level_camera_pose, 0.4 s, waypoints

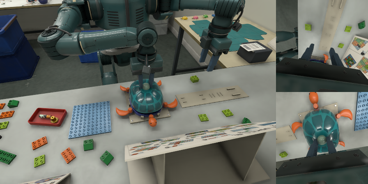R 26 406 450, 1 100 1, -98 1 -18, 29. L 269 347 504, 0 100 1, 18 1 -98, 53. Base. Camera 1316, -1 71 71, 100 2 0
R506602363501600501402501482029 L567587376500600501518501402053 B500500500

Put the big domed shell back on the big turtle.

R506604362501600501402501482000
